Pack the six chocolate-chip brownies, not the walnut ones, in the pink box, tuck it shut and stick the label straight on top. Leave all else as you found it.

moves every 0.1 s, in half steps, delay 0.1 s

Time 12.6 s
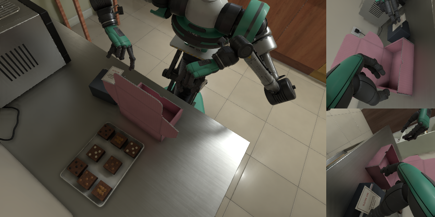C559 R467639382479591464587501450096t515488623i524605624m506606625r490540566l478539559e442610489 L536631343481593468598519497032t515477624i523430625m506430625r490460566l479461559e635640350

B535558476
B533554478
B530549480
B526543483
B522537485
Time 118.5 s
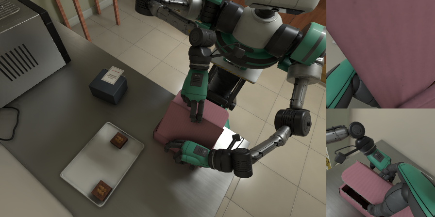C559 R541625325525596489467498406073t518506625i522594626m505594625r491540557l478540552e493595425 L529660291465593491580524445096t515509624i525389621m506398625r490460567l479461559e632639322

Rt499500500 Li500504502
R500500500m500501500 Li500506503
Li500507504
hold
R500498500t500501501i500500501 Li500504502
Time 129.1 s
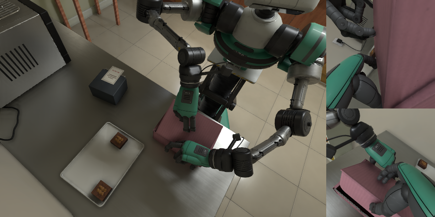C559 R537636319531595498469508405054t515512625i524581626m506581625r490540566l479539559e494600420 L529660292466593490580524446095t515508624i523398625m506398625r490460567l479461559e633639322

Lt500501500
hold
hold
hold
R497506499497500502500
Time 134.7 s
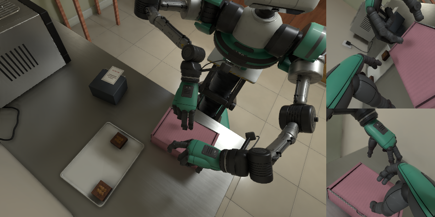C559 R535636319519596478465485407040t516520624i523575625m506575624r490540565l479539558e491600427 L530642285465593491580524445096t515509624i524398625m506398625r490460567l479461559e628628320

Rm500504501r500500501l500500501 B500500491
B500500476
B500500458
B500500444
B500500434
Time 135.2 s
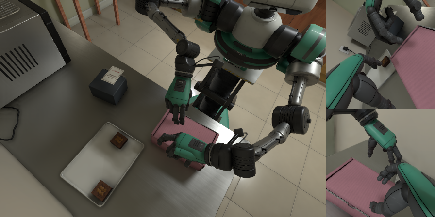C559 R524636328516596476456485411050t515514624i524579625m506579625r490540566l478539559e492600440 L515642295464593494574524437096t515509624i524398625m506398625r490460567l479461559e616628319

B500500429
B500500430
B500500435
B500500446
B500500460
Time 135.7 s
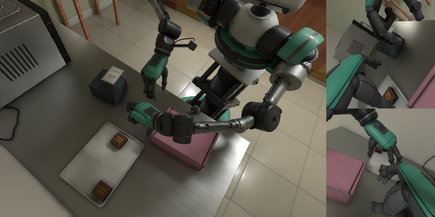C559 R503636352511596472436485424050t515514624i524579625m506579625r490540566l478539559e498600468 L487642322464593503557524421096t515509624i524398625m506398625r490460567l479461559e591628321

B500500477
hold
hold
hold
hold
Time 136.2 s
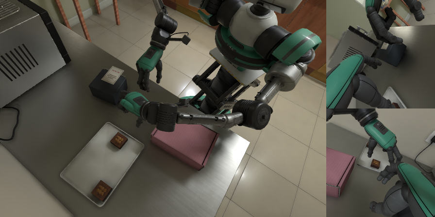C559 R500636356509596472433485427050t515514624i524579625m506579625r490540566l478539559e500600473 L483642327464593504554524419096t515509624i524398625m506398625r490460567l479461559e586628322

hold
R497500506498500504500 L508498498500498500500
R495500515495500507500t500502500 L518496492499496498500t500496501i500501500m500502500
R487502529494502513500i500499500m500499500 L533492481498494497500t500495501i500503500m500504500
R479504540490502519500t500503500i500497500m500497500 L546490476498490497500t500495500i500505500m500507500
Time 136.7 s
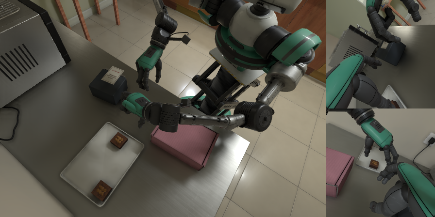C559 R498637359504595470434480428049t515515624i524579625m506579625r490540566l478539559e500601477 L486641325465594503556523420091t515506625i524401626m506400625r490460567l479461559e589629320

R473506553485502525500t500506500 L563488468498486497500t500496500i500506499m500505500
R469508562483502531500t500502500 L571486463497486495500t500495499m500506500
R468508565481504532500t500505500i500498500m500498500 L576484460497486495500t500491500i500502498m500505500
R465510564481504532500t500512498i500494499m500494499r500500497l501500498 L576486460496484493500t500489500i500505499m500507500
R465510564481502532500t500501500i500499500m500499500r499500500l501500500 L576486460496484493500t500488500i500510500m500511500
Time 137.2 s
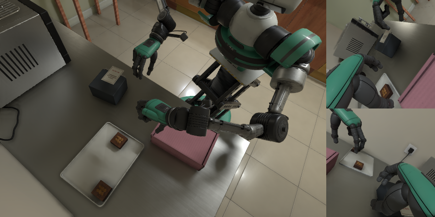C559 R489638374479587456441453435038t515522624i524575625m506575625r490540566l479539559e505608496 L504638316469595495567518428072t515496624i524409626m506409625r490460567l479461559e606633311

R465508564481502534500t500508498i500495499m500496499r500500499l500500499 L576486460498484492500t500489500i500511500m500512500
R465508564481504534500t500496501i500500501m500499501r500500502l500500501 L576486460499484494500t500490500i500510500m500512500e569492476
R465510564482504533500t500503500i500499500m500498500r500500501 L575486459497484495500t500498500i500500499m500502500r500500499
R463510563482502533500t501510498i500495500m500495499r500500498l500500499 L575484459497484495500t501487498i500506499m500506498r500500498l500499498
R463510563482502533500t500500501i500497500m500497500r500500501l500500501 L576486460496484493500t500499500i500505500m500504500r500500499l500499500
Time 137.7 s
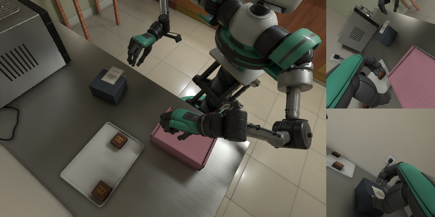C559 R479640390454569444457428446029t516527624i524571625m506571625r490540566l479539559e517614515 L524634305475596488577513438048t515483624i524420625m506421625r490460566l479461559e624631305

R463510563481504534500t500503500i500497500m500497500r500500499l500499500 L575486461496484493500t500494500i500511500m500510500l500500501
R462512562481504532500t499495501m500500501r500500501l500500501 L570486462496486493500t500493501i500511501m500511501r500500501
R463516552482502529500t500501500i500499500 L560488468499488494500t500490500i500512500m500512500
R466518536486502527500t500506498i500497499m500497499r500500499l501500499 L548492475500490496500t500490500i500505500m500505500
R469526511489502520500t500501500i500501500m500499500r500500501l501500500 L529494483499494498500t500496500i500506500m500505500
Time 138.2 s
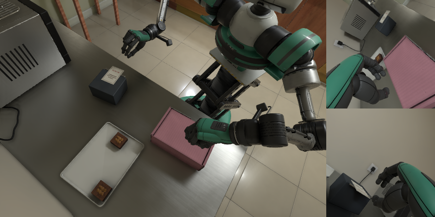C559 R469643404437546437478412458024t515529624i524568625m506568625r490540565l478539559e524615522 L541631296481597483585508448020t515471624i524436626m506436625r490460566l478461560e638628304

R475532489494500513500t500497500i500500501 L516498491499496498500t500496500i500503500
R479534473497500506500i500500501r500500501l500500501 Lt500494498i500505499m500505499r500500499l501500499
R484532468e466512465 Lt500498500i500501500m500501500r499500500l501500500
R489522474t500499501
R493512483 Li500499500
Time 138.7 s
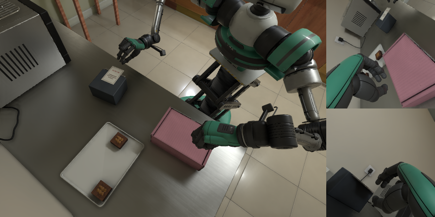C559 R464650398434539435483409462026t515526624i524567626m506567625r490540566l479539560e516619514 L542631295482597483586507449012t515467624i524439626m506439625r490460566l479461560e640628304

L500498500
hold
Lr501500500
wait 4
L503498501
hold
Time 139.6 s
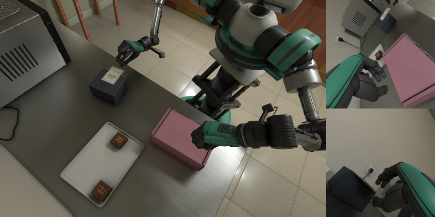C559 R463651398434540436483409461026t515527625i524567626m506567625r490540566l479539560e516619513 L542631295482597483586507449013t515468625i524439625m506439625r491460566l479461560e640628304

hold
hold
R497500495
R495500487
R492502475
R488502468t500503500i500497500m500498501
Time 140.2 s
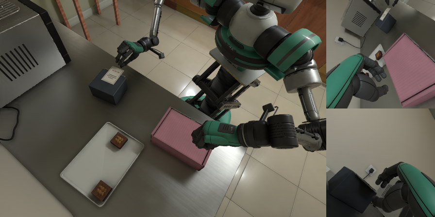C559 R462651395434540436483409461026t515527625i524567626m506567625r490540566l479539560e514620511 L543631295482597483586507449013t515468625i524439625m506439625r491460566l479461560e640628304

R487502466t500504499i500498499m500499500
R487500470t500509498i500496499m500497499r500500498l500500498
R492500479t500505500i500495500m500495500r499500500l501500500
R496500489i500497500r500500501l501500500
Rt500501501i500497501m500496501r500500501l500500501
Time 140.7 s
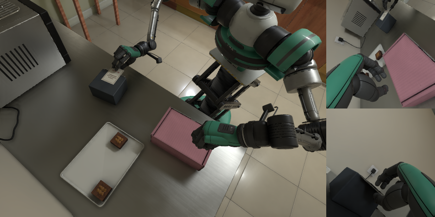C559 R460652388434540436483409461014t515533624i524561625m506562625r490540566l479539559e510622505 L543631295482597483586507449013t515468625i524439625m506439625r491460566l479461560e640628304

Rt500503500i500495500m500495500
Rt500504500m500494500
R500498500t500505500i500494500m500494500
Rt500504500i500499500m500494500
Rt500505500m500494500
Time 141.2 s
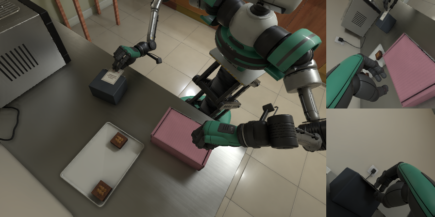C559 R460652388434539436483409461003t515538625i524557626m506555626r490540566l478539560e510622505 L543631295482597483586507449013t515468625i524439625m506439625r491460566l479461560e640628304

Rt500505500
Rt500503499i500496499m500498498
R500496500t500507497i499494499m500496497r500501498l500500498
R499490498t501511495i499492497m499493495r500500497l501500497
R500482500t501510496i499493498r500500497
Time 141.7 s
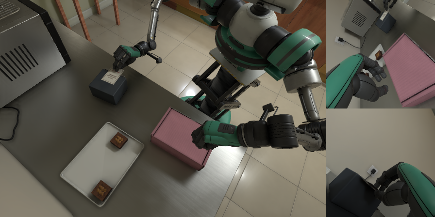C559 R460651388434540436483409461000t515541624i524555626m506553626r490541565l478539558e510622505 L543631295482597483586507449013t515468625i524439625m506439625r491460566l479461560e640628304

R501474502i499494498m499493497r500500497l501501497
R503468505t501509497r500500497
R504464507r500500497l501500498
R506458510r500500497l500500498
R507454517l500500498
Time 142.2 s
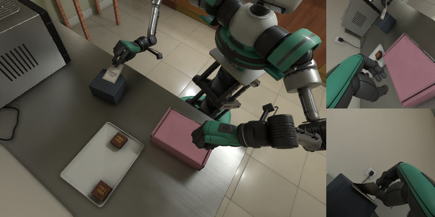C559 R460643389434540436483409461000t515542624i524553625m506552625r490540560l479540554e512619509 L543631295482597483586507449013t515468625i524439625m506439625r491460566l479461560e640628304

R511450523r500501497l500500498
R513450527
R510460522l500501498
R506474515r499501498
R504488507
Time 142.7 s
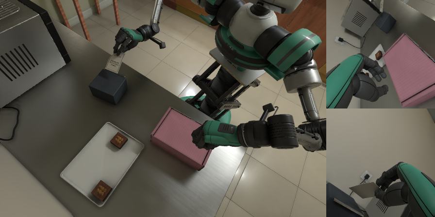C559 R463632395434540436483409461000t515542624i524553625m506552625r490541557l479541552e517616515 L543631295482597483586507449013t515468625i524439625m506439625r491460566l479461560e640628304

hold
Rr500502499l500501500
hold
hold
R507500492
R515500482
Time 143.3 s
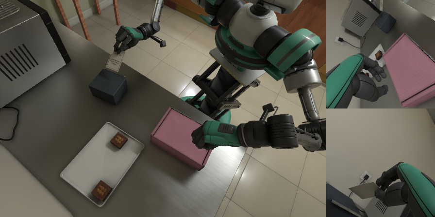C559 R464632395434540436483409461000t515542624i524553625m506552625r490543556l478542551e518616516 L543631295482597483586507449013t515468625i524439625m506439625r491460566l479461560e640628304

R530500464
R544500449500502500500t501506498m500496498e469502463
R559500431500504500500t500502499i500499499m500499499
R568498421t500499500i500501500m500501500 L500500500
R572502417502504499500t500499500i500502500m500501500
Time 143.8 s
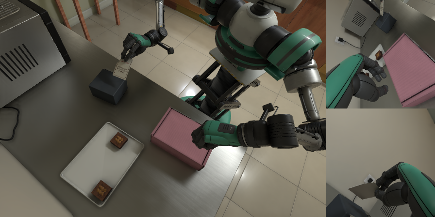C559 R475632380433540437482409462000t515541624i524554625m506553625r490543556l478542551e509618504 L543631295482597482586507449013t515468625i524439625m506439625r491460566l479461560e640628304

R572500417500504500500i500501500e455516403
R572500417500504500500t500499500i500501500m500501500e461516393
R572500417e470518385
R575502417501504502500t500499500e478520383
R573500418t500499500e489520381
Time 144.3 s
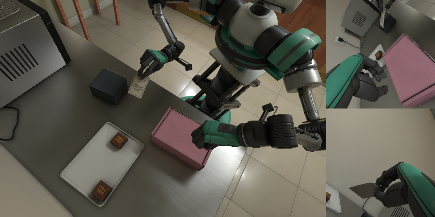C559 R494632359431540439481409462000t515540624i524555625m506554625r490543556l478542551e500623476 L543631295482597482586507449013t515468625i524439625m506439625r491460566l479461560e640628304

R572498417500504500500t500499500e500520380
R572498417e510520378
R574498416500504500500e520518380
R573500418t500499500i500501500m500501500e530518385
R572500417500502500500e541514391
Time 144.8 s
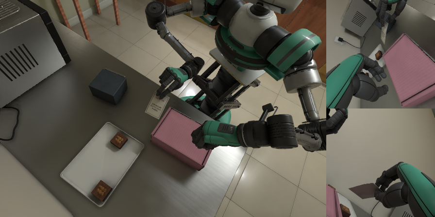C559 R512632337429540442479409463001t515539624i524556625m506554625r490543556l478542551e503627445 L543631295482597483586507449013t515468625i524439625m506439625r491460566l479461560e640628304

R573500418500502500500e548514396
R572502426498502501500e553512404
R571508438500502500500e552514419
R562512455500502500500t501500500e545512439
R550514471
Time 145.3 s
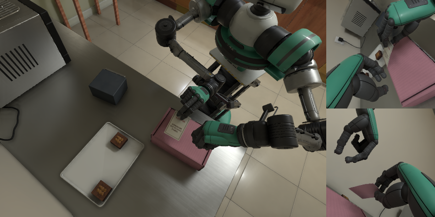C559 R530634320428540444478410463003t515538624i524556625m506555626r490543556l478542551e516631423 L543631295482597483586507449013t515468625i524439625m506439625r491460566l479461560e640628304

R533512485
R520508495t500501500
R509504499
hold
hold
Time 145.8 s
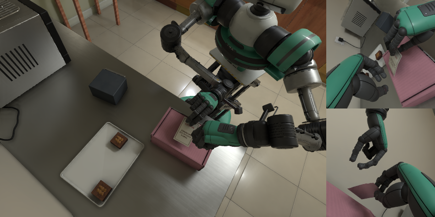C559 R535636317428540444478409463002t516539624i524556625m506555626r490543556l478542551e520632419 L543631295482597483586507449013t515468625i524439625m506439625r491460566l479461560e640628304

hold
hold
hold
R501502502
R502508503500502500500e505516501
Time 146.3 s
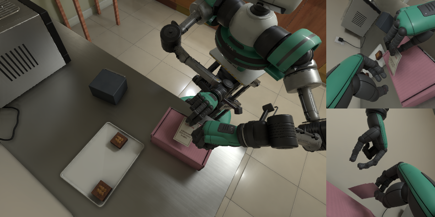C559 R535636317428540444478409463002t516539624i524556625m506555626r490543556l478542551e519633419 L543631295482597483586507449013t515468625i524439625m506439625r491460566l479461560e640628304

R503516505500504500500t499500500e511528503
R504522507500504500500e514532504
R504528507498504501500e513536506 L498502504
R504530507e513542511 L494506506
R504530507 L486514512
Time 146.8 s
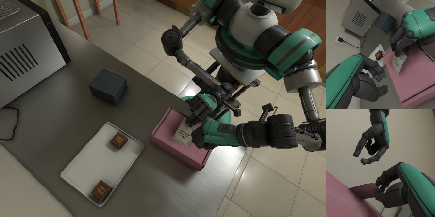C559 R535642319426540446478409464002t515539624i524556625m506555626r490543556l478542551e523641421 L542632295482597483586507449013t515468625i524439625m506439625r491460566l479461560e640628304

R504528507 L479520519
R504526507 L475526524
R503518505 L473528525
R502508503 L471530526
Rt500499500 L469530527
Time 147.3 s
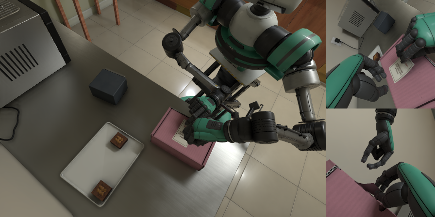C559 R536648320426539446478409465002t515539624i524556625m506555626r490543556l478542551e524644422 L536638301482597483586507449013t515468625i524439625m506439625r491460566l479461560e636631305

L471530526
L475530521
R500500500t501500500 L482530513
L491528508
L495526503
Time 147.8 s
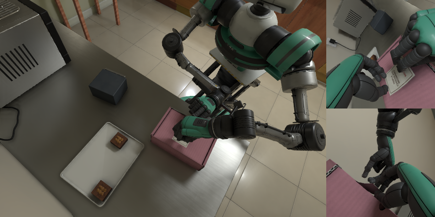C559 R536648320426539446478409465002t515539624i524556625m506555626r490543556l478542551e524645422 L530646305482597483586507449013t515468625i524439625m506439625r491460566l479461560e633635306

L499524503
L500518500e509498499
L500512500
hold
hold
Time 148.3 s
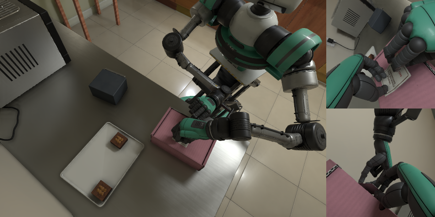C559 R536648321426539446478409465002t516539624i524556625m506555626r490543556l478542551e524644422 L530649306482597482586507449013t515467624i524439625m506439625r491460566l479461560e635635306

L499508498
Lt501501500
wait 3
R499500498t499500500
Li500500501
hold
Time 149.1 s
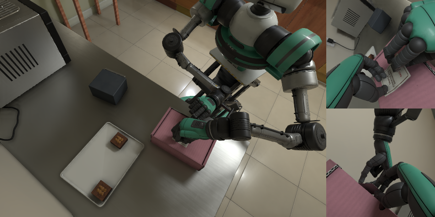C559 R536648320426539446478409465002t515539624i524556625m506555626r490543556l478542551e524645422 L530649306482597482586507449013t515468624i524439625m506439625r491460566l479461560e635635306

hold
hold
Li501498500
Rt499495500i500504500m500505500r500498502l500499502 Lt502500500
Rt499493500r500499504l501498503
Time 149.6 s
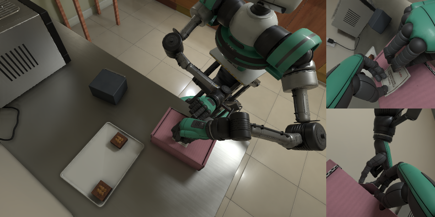C559 R536648320426539446478409465003t515538624i524557625m506556625r490543556l478542551e524645422 L530649306481597483586507449013t515468624i524439625m506439625r491460566l479461560e635635306

Rt499492500m500505500r500498507l501498506
Rt499493501i500501500m500501500l500500504 Lt501501501
Rt499491501i500501500m500501500r500500504l500500503
R500502500t499490502m500501500r500500502l500500502
R500500500t499489501i500502500m500502500r500500502
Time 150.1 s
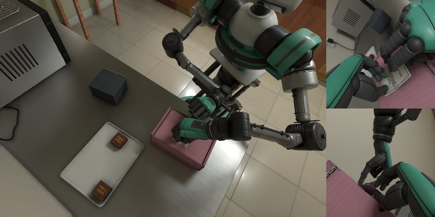C559 R536647320426540446477409465012t515534623i524561625m506561625r490541563l478540557e524644422 L530649306482597482586507449013t515467624i524438625m506439625r491460566l479461560e635635306

R499498503t499490501 Li499500500
R500496504t499489501i500502500m500502500r500500502l501500501 L499506498
R504496507t499490501r500499501
R508496514r500499501
R510498517l500499501 Lt500502500
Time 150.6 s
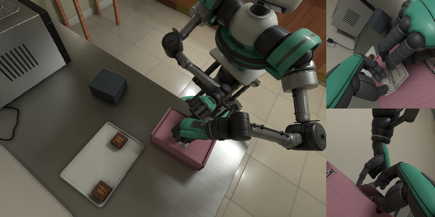C559 R537646322426539446478409465021t515527624i524563625m506563625r490540566l479540559e523644422 L530649306482597482586507449013t516467625i523438625m506439625r491460566l479461560e635635306

R509500520
R512502521t500497501
R507500524t500498501 Lt500502501
R502496527t500499501
R480488530e475488524 L499502498t500503501
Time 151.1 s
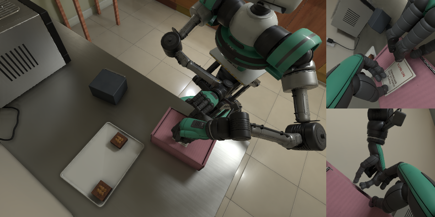C559 R539645328426539446478409465022t516526625i524563625m506563625r490540566l479539560e521645425 L530649306482597482586507449013t515467624i523438625m506439625r491460566l479461560e635635306

R457480534t499498501i500502501m500502500e459480537 L499494498
R433472536t499500500i500503500m500503500e450476552 L503488505
R417470537t500504499i500501500m500501500e448476565 L509480516t500501500
R405466532500500500500t500500499i500504500m500504500e449470571 L516484523t500499500
R397466530t500502499i500501500m500501500e454468575 L519496528t500498499
